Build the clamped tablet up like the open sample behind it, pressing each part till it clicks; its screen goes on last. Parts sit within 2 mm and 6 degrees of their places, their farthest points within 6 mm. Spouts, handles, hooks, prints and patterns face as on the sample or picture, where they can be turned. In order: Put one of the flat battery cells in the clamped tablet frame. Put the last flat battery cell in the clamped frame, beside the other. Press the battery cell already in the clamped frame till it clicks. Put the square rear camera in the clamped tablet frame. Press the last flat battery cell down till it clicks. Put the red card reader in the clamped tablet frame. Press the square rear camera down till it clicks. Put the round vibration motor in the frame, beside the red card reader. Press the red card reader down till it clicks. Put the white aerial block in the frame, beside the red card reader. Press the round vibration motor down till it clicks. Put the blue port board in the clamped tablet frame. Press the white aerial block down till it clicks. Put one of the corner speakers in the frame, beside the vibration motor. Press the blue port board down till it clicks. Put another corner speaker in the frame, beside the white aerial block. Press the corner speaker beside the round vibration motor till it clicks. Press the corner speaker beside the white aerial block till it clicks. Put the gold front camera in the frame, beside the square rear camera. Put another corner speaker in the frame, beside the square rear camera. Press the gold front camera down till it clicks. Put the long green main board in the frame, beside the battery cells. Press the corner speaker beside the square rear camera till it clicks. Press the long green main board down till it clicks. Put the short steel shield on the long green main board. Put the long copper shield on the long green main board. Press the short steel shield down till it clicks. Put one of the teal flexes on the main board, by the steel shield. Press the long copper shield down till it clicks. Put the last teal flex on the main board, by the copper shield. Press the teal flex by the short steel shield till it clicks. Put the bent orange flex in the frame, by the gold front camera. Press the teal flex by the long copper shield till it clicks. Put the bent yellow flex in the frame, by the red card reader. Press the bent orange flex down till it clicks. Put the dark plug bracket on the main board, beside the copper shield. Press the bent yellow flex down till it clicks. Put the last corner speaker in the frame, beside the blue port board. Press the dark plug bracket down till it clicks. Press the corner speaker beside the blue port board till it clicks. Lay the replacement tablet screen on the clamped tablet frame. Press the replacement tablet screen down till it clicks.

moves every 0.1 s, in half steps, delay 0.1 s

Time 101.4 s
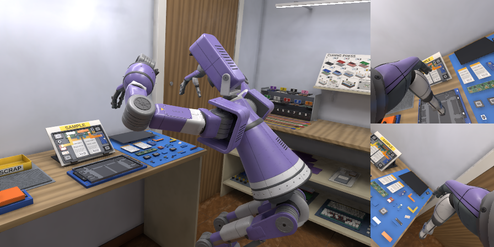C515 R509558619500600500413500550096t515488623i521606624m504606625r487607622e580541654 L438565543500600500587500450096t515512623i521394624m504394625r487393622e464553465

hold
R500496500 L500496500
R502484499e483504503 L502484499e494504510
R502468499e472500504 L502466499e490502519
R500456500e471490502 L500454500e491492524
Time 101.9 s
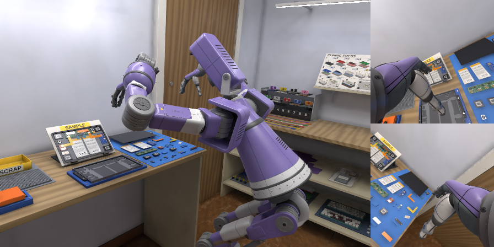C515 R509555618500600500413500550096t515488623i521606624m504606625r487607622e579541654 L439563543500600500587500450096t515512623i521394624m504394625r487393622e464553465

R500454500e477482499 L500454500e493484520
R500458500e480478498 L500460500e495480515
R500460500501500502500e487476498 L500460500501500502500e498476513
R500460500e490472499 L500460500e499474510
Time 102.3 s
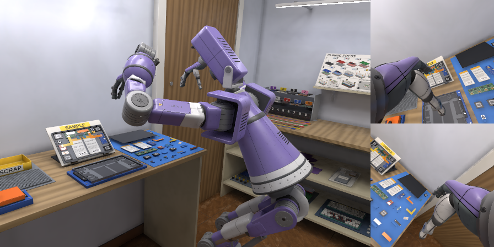C515 R509547618500600500413500550096t515488623i521606624m504606625r487607622e574538654 L439554543500600500587500450096t515512623i521394624m504394625r487393622e462550470

R502460499e492468498 L500458500e500472509
R500454500e489464497 L500454500e501468513
R500452500e491462496 L500452500e501466513
R500454500e491464496 L500456500e501466513
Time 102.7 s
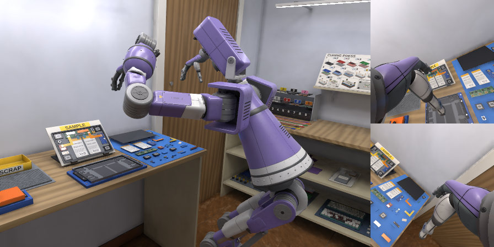C515 R509536619499600500413499550096t515488623i521606624m504606625r487607622e572531654 L439544543499600501587501450096t515512623i521394624m504394625r487393622e462544472

R500454500e491464496 L500454500e502466515
R498462501e494466497 L500460500e502470512
R498472501499500498500e498474497 L498474501499500498500e503480510
R498490501e495490499 Le500496509
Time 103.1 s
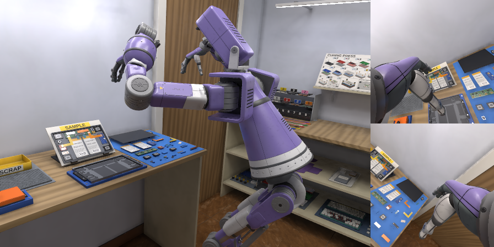C515 R509528619499600500413499550096t515488623i521606624m504606625r487607622e570524653 L439535543500600501587501450096t515512623i521394624m504394625r487393622e462537474

L498502501
hold
hold
hold
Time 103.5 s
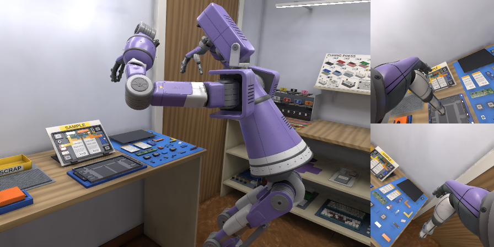C515 R509527619500600500413500550096t515488623i521606624m504606625r487607622e570523653 L438535543500600500587500450096t515512623i521394624m504394625r487393622e463537475

L500498500
B500502499
B501505498
B501509497
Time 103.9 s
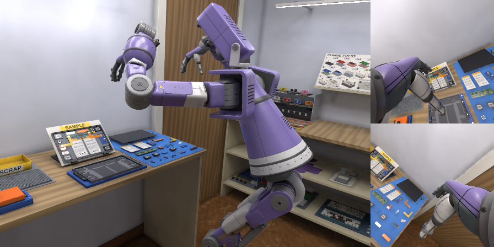C515 R509527619500600500413500550096t515488623i521606624m504606625r487607622e570523652 L438535543500600500587500450096t515512623i521394624m504394625r487393622e462537475

B502513495
B503518493
B504522491
B504525490
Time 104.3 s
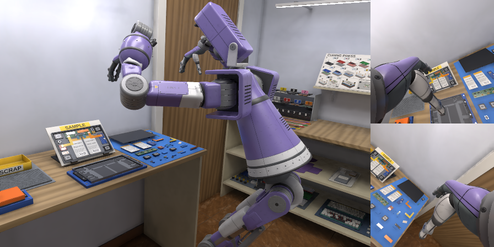C515 R506527615500600500414500551096t515488623i521606624m504606625r487607622e568523649 L435535541500600500586500449096t515512623i521394624m504394625r487393622e458537473

B504528489
B505532488
B505534486
B506537485
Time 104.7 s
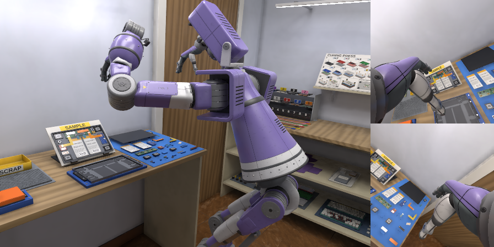C515 R502527608500600500416500554096t515488623i521606624m504606625r487607622e565523640 L428535536500600500584500446096t515512623i521394624m504394625r487393622e450537468

B506538485
B506539485
B506540484
B506540484
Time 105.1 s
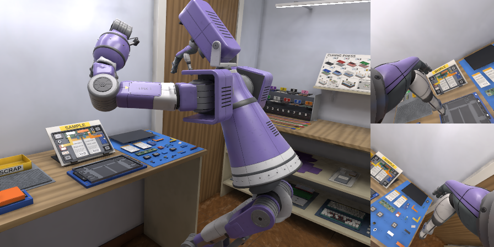C515 R495527599500600500418500558096t515488623i521606624m504606625r487607622e560523628 L418535530500600500582500442096t515512623i521394624m504394625r487393622e437537461

B507540484
B507540484
B506539485
B505537485
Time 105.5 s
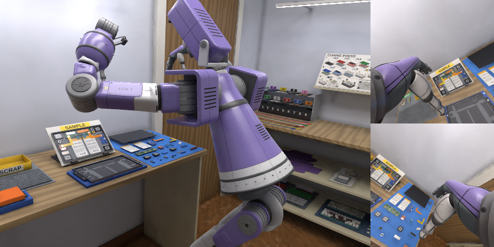C515 R488527590500600500421500561096t515488623i521606624m504606625r487607622e554523616 L408535525500600500579500439096t515512623i521394624m504394625r487393622e424537455

B505535486
B505533487
B505530489
B505527489
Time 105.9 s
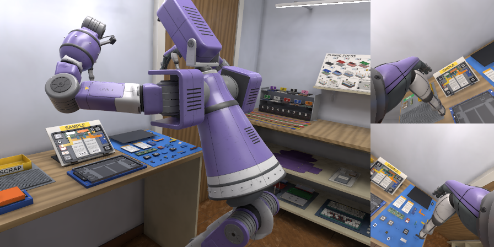C515 R481527582500600500424500564096t515488623i521606624m504606625r487607622e548523605 L399535520500600500576500436096t515512623i521394624m504394625r487393622e412537450

B504524490
B503520492
R501500502 B502516494
B502512495
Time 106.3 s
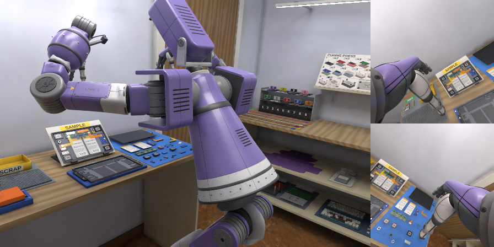C515 R477527577500600500425500566096t515488623i521606624m504606625r487607622e544523598 L392535517500600500575500434096t515512623i521394624m504394625r487393622e403537446

B501508497
hold
hold
hold
